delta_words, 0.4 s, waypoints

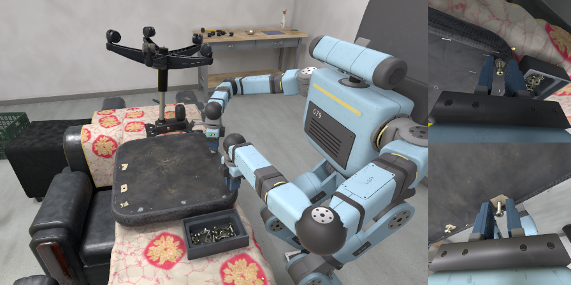R -4 652 1002, 0 100 0, 11 0 99, 22. L 66 659 754, 0 100 0, 43 0 -90, 21. Camera 753, 0 54 84, 100 0 0

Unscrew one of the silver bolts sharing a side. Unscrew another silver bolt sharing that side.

R down 1 cw 54 L right 0 cw 54
